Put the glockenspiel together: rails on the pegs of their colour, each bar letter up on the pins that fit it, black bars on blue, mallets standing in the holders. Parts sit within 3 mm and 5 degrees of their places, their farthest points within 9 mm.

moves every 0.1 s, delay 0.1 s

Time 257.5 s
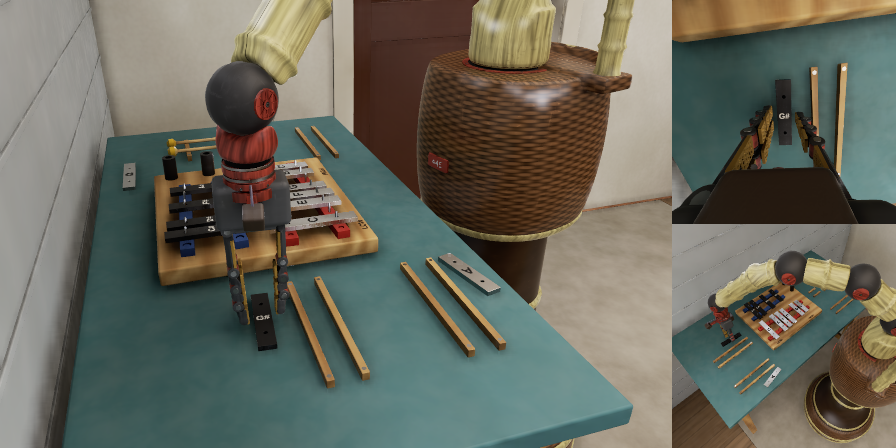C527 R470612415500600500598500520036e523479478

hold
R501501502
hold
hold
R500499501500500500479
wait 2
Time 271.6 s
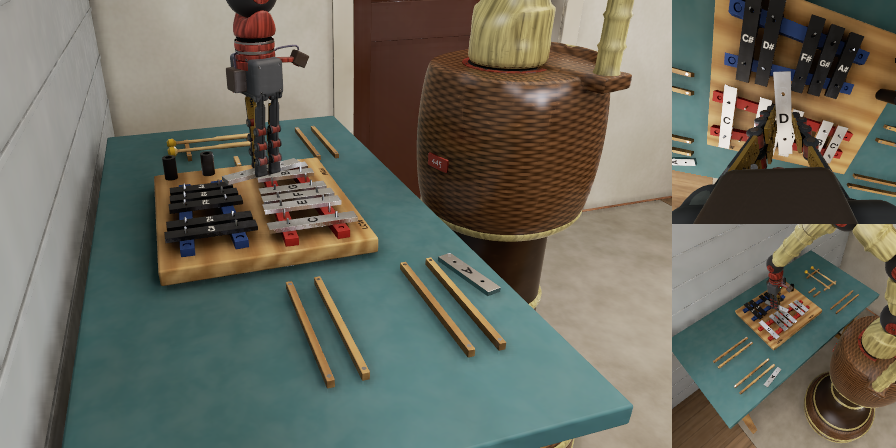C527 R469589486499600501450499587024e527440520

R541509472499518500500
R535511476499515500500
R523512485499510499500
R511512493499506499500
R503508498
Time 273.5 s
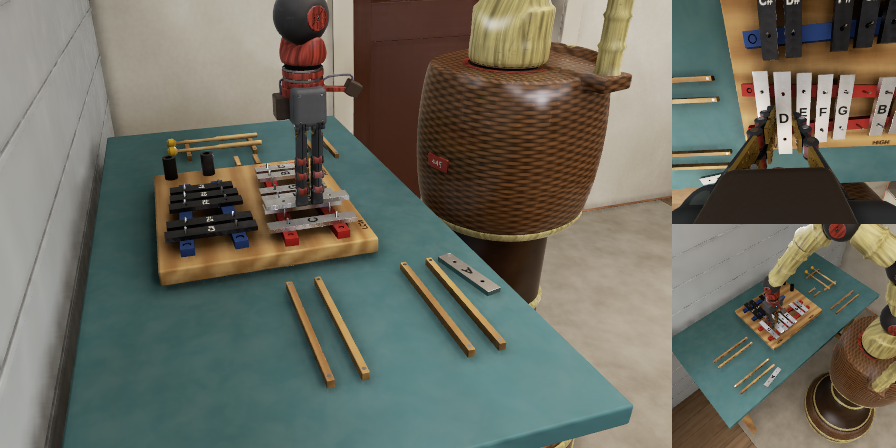C527 R484597475499600500473500596024e531442512

R500504501
R500504501
R500504501
R501504501
R501504501
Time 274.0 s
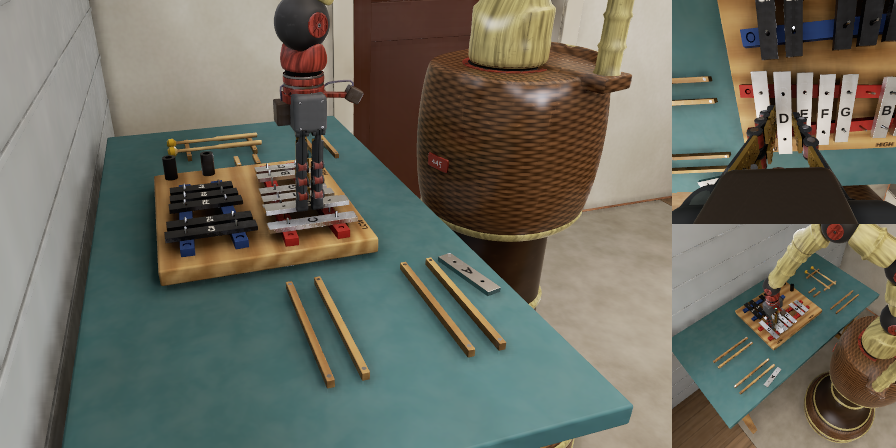C527 R484599475499600500473500596024e530444511

R500504501
R500504501
R500503501500500500510
R501502501500500500505
hold
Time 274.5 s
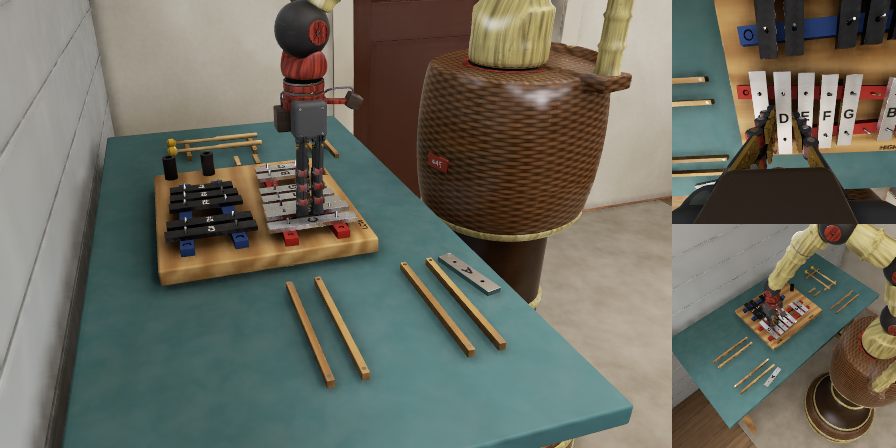C527 R484602475499600500473500596024e529445511

hold
hold
R500499501
hold
hold
R500493501499500500507
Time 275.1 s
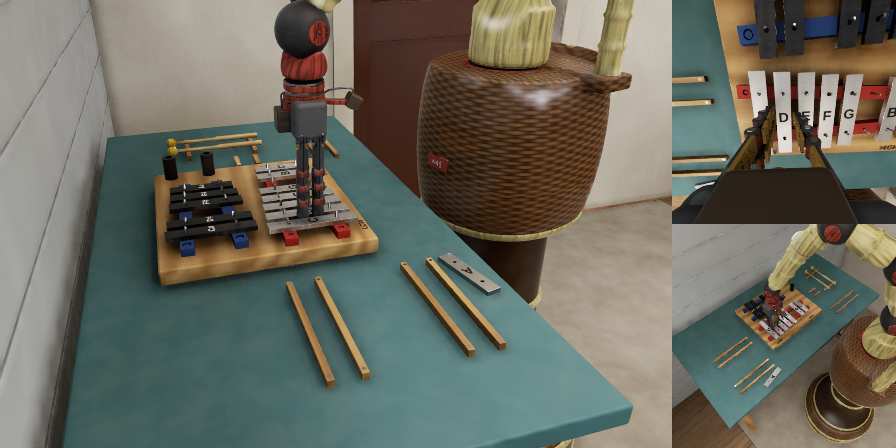C527 R484601475499600500473500596029e529445511

R502486500499499500500
R507478498500495500500
R514476494500489500500
R526481487500479500500
R539489481500469500500
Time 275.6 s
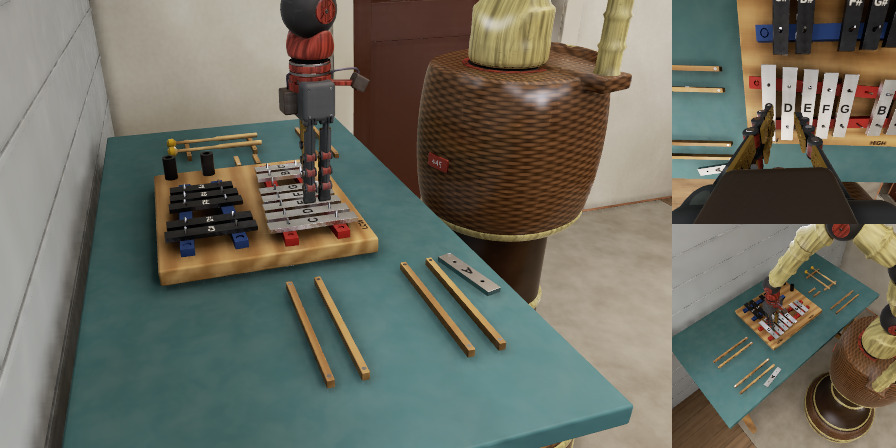C527 R489592472499600499457500590036e536438512

R547494477500463499500
R549495476500460499500
R550499475500460499500
R550505476500460499500
R549511476500460499500
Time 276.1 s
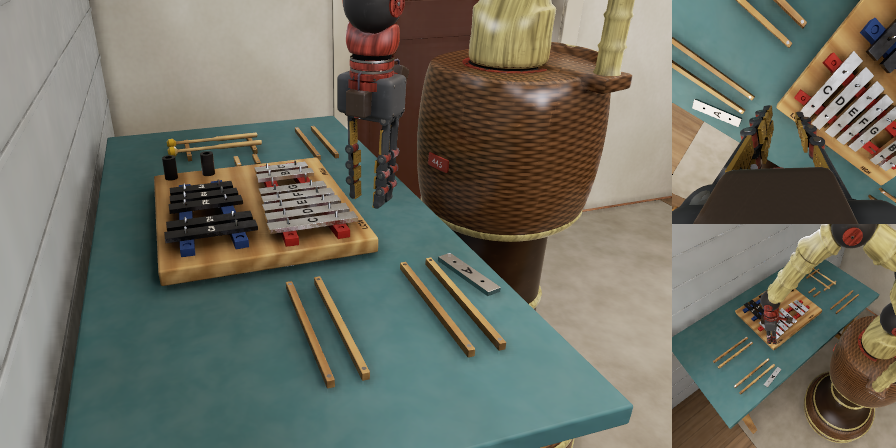C527 R514591459499600500409499542036e549436506

R547515476500461499500
R547518477500462499500
R546519477499462499500
R544519479499464499500
R539518480499468499500
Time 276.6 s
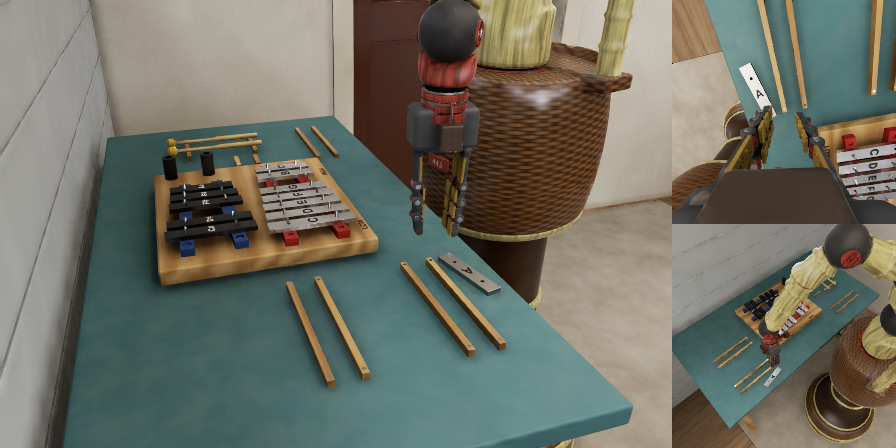C527 R540601446499600501405500470036e560441494

R529514486499476499500
R519509491499485499500
R509504497499493500500
hold
hold
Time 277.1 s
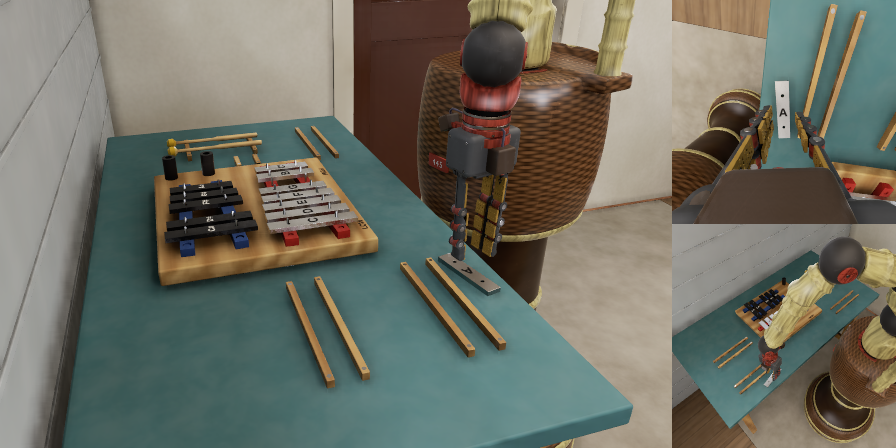C527 R547605442499600500412499452036e564444489

hold
R500504502
R500510503
R500517503
R500519502
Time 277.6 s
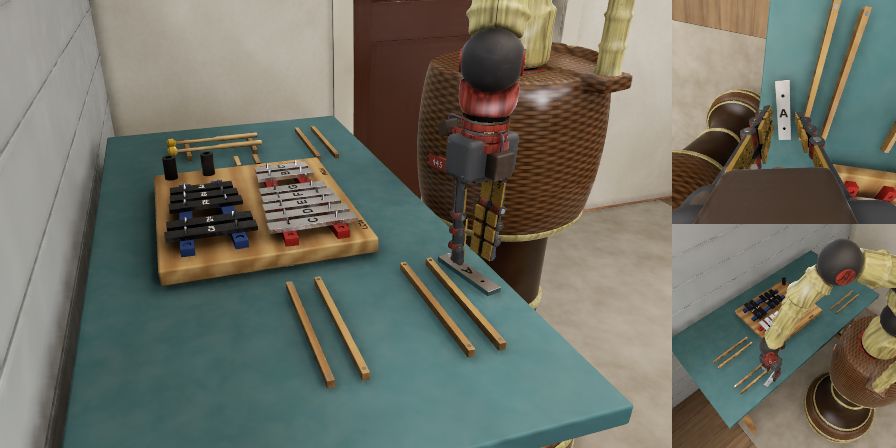C527 R547609443500600500412500452036e563447488

R500516502
R500510501
hold
R500501502
R500499501
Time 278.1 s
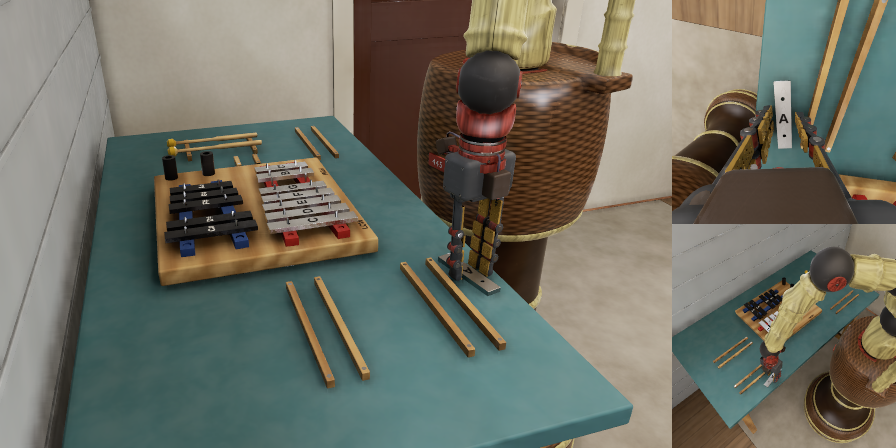C527 R547614443500600500412500452036e562451485

R500500501500500500479
hold
hold
hold
hold
hold
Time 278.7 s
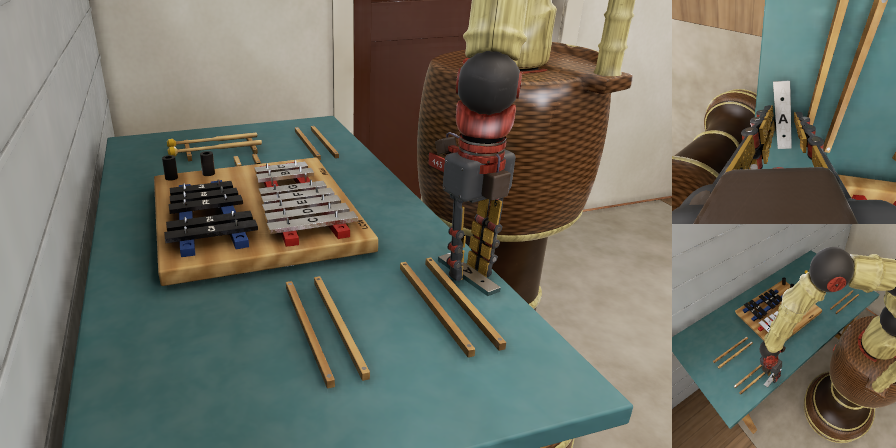C527 R547614443500600500412500452027e562451485

hold
hold
hold
hold
R501493501
R500485502500501500500
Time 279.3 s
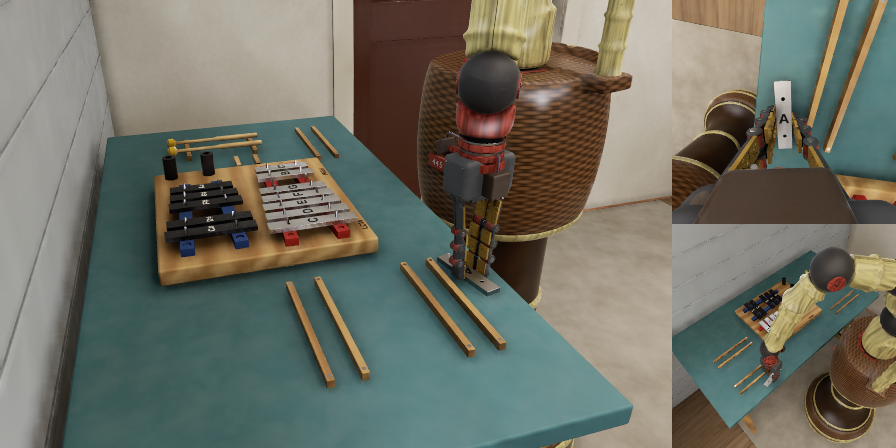C527 R547614443500600500412500452024e562450485

R496476505500503500500
R491471510500506499500
R481471518500513500500
R472475526500520500500
R465480533500524500500
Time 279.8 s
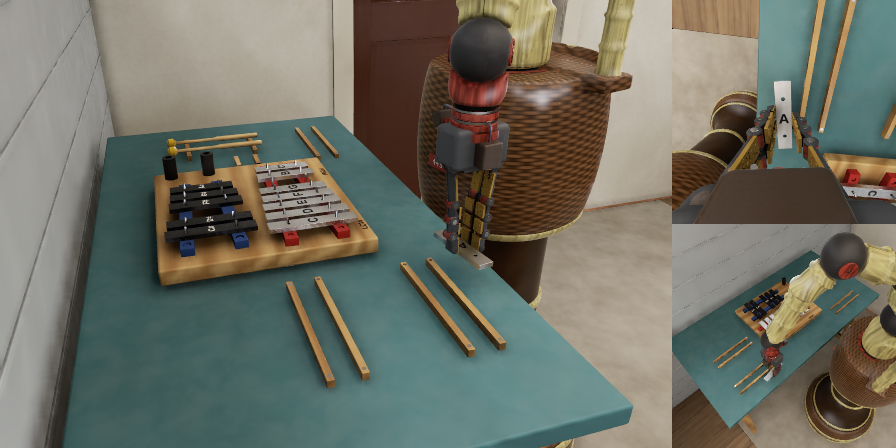C527 R542602448500600500406500465024e560440496

R463481535500526500500
R463482535501527500500
R463482535501527501500
R462483536501527501500
R462484537501527501500
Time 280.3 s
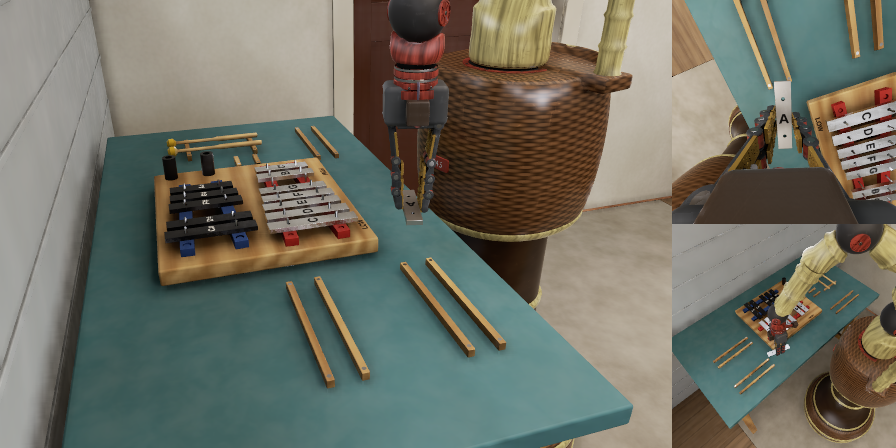C527 R522592466500600499401500511024e552433511

R461489537501528500500
R460494537501528500500
R460498537501528501500
R460500537501528501500
R460502537501528501500
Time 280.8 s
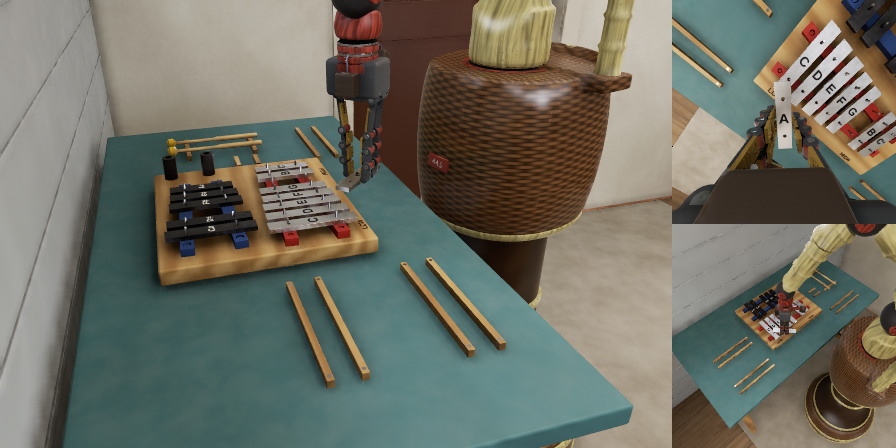C527 R502588484500600499418501557024e543431521

R460503537501528501500
R460504537501529501500
R461506537501528501500
R464508534501525501500
R470511528501521501500
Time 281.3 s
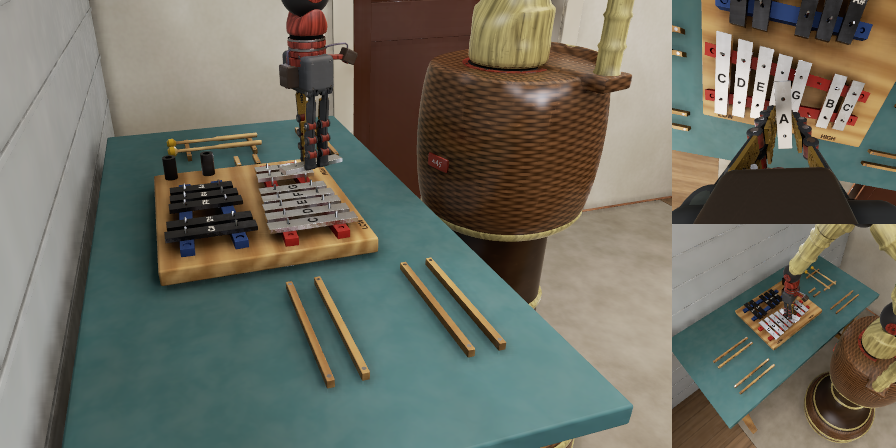C527 R481591503500600499455501590024e531435530

R480512519501514501500
R490512510501507501500
R497508503500503501500
R500503501
hold
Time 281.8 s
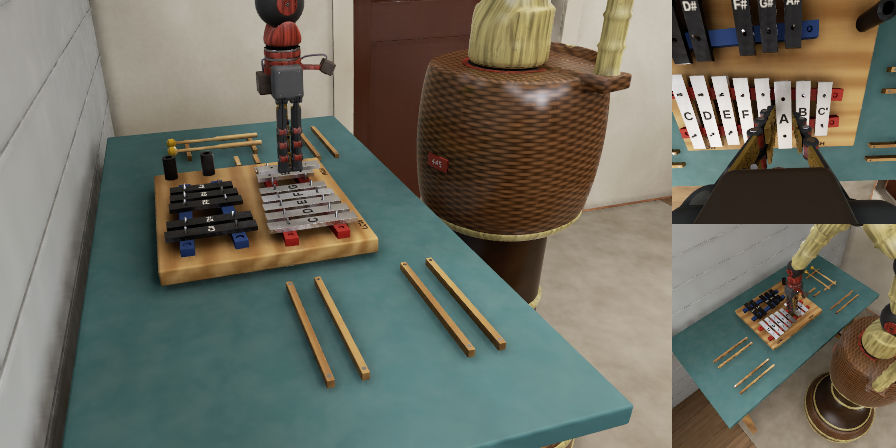C527 R474596510500600500472500596024e525439531

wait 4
R501500500
hold
R501499500
hold
hold
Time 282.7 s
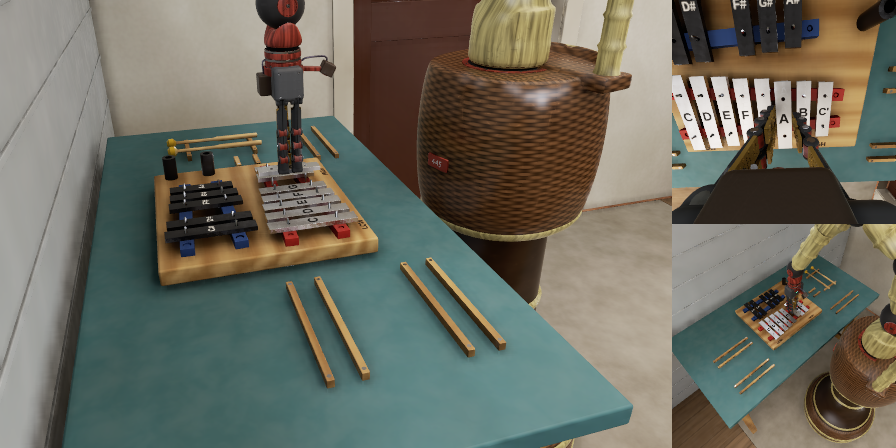C527 R474596510499600500472500596024e525439531

hold
R501501501
R501502501
R501503500
R500504500
R500504501
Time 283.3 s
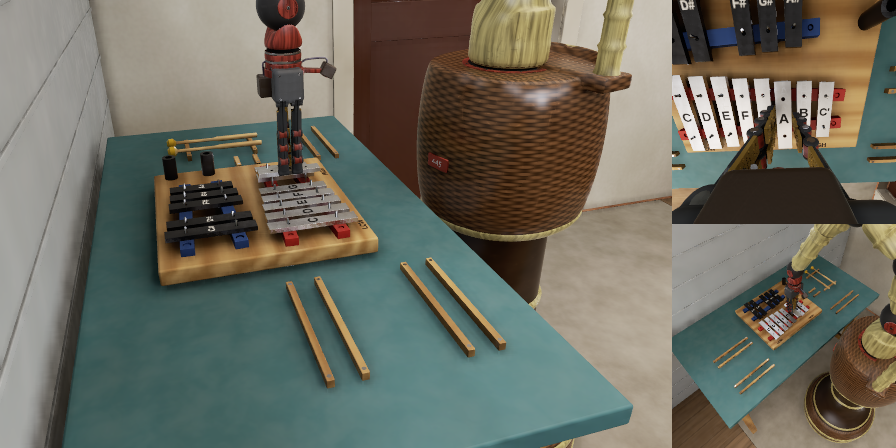C527 R474598509499600500472500596024e525440531

R501504501
R501504501
R501505500
R500504500
R500504500
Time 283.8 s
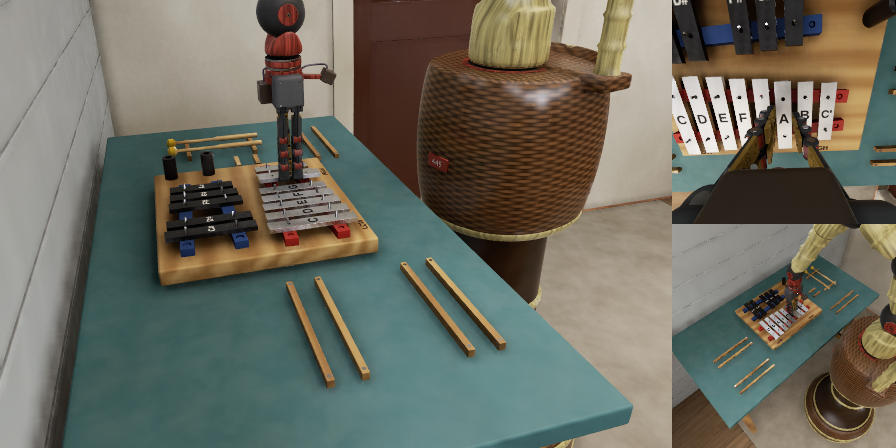C527 R474600509500600500472500596024e523441530

R500503501500500500500
R501503501500500500510
R501501501500500500505
hold
hold
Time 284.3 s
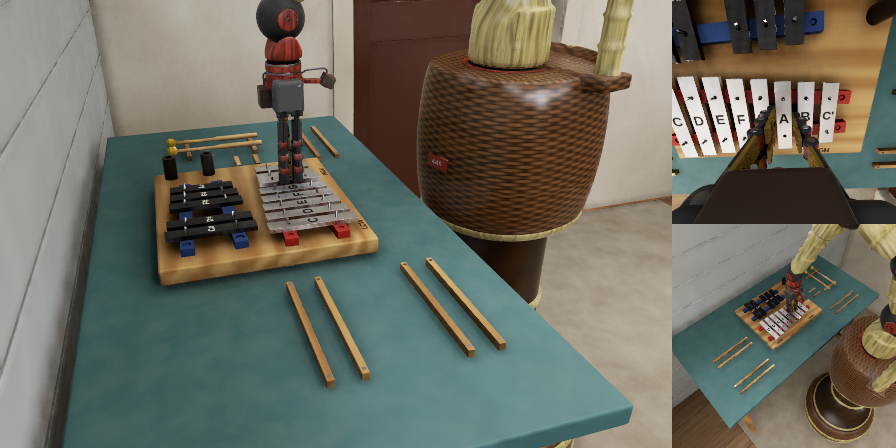C527 R474601510500600500472500596025e522442530

hold
hold
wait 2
R500493500500500500497
R500486501500502500500
R497479505500506500500
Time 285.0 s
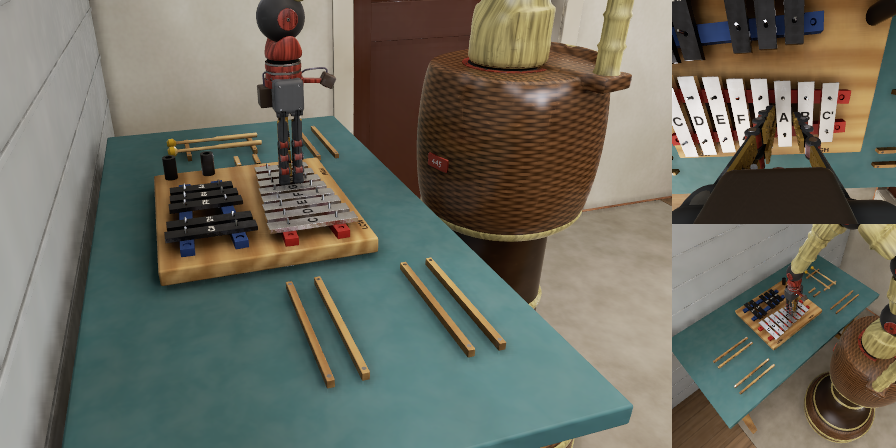C527 R473600510500600500472500596026e524441530

R495478511500512500500
R489482520500522500500
R485489527500532500500
R481494532500538500500
R480496534500541499500
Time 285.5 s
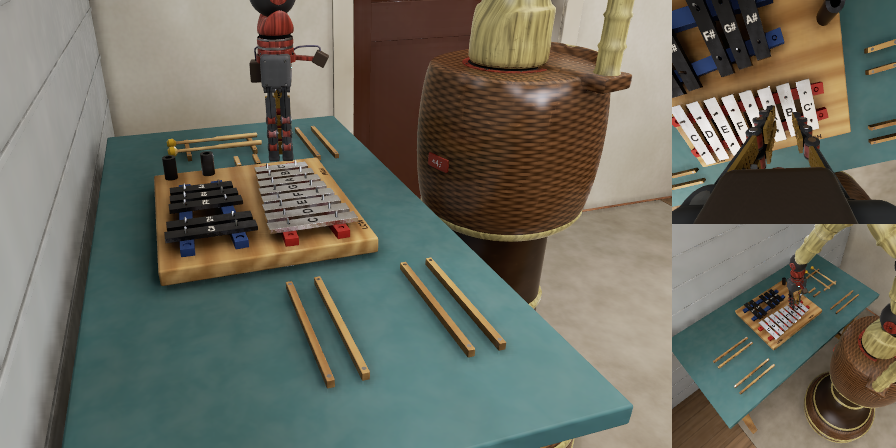C527 R468591518499600500510500600026e524437538

R480496535501542499500
R480496536501542500500
R480497535501542501500
R479498535501542501500
R479500535501541500500
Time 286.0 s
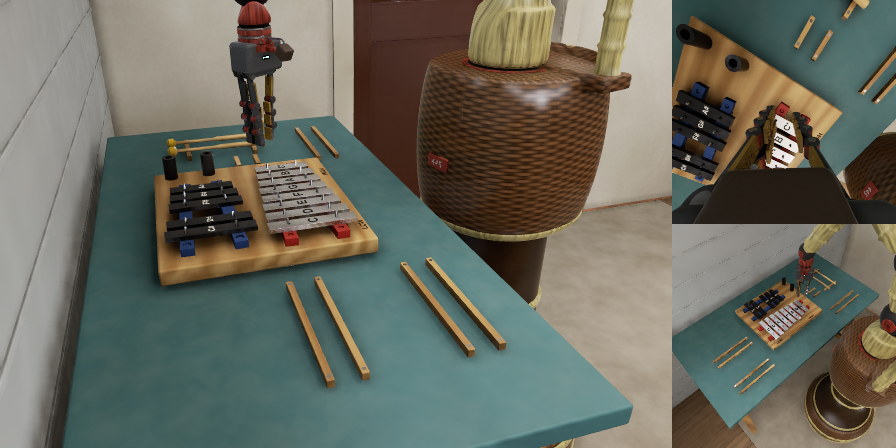C527 R456590538500600500580500560026e519438547

R480503535501541500500
R481506535501542500500
R480507534501542501500
R480507534500542501500
R480508534500542501500
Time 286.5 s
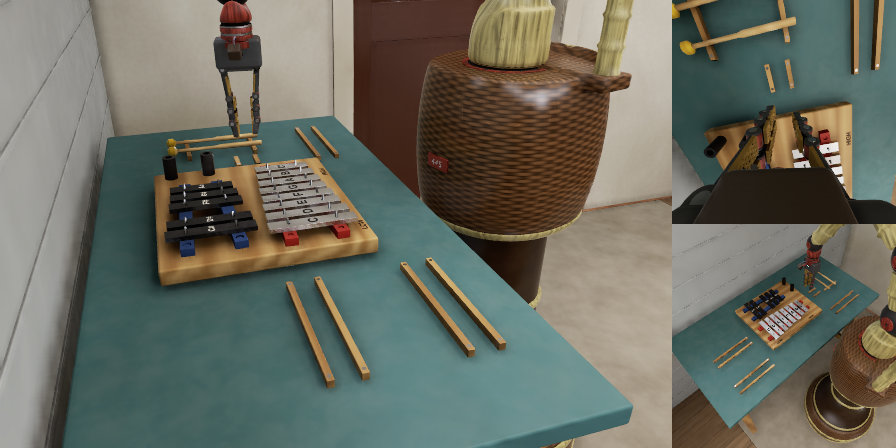C527 R446592555501600500600499496026e512444557

R480509535501542500500
R480510534501542500500
R480510534501542500500
R480510534501541501500
R482511532501539501500
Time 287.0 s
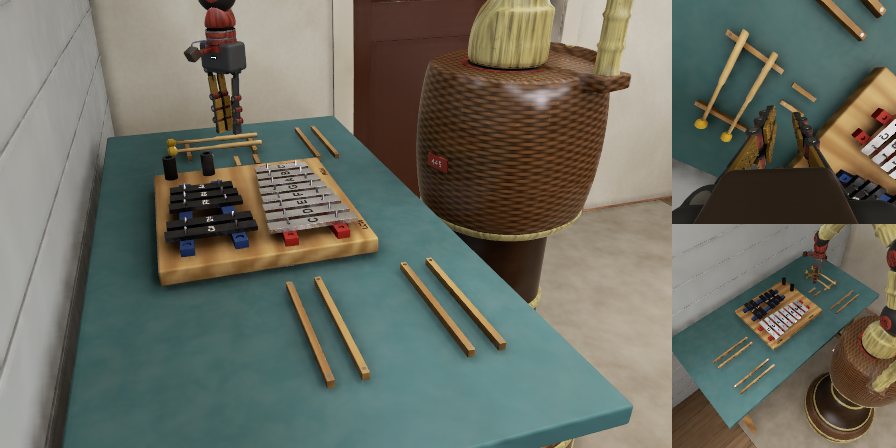C527 R435597573501600499570499429026e504452566

R484510529501535501500
R488507521501526500500
R492503513501517501500
R497501506501508501500
hold
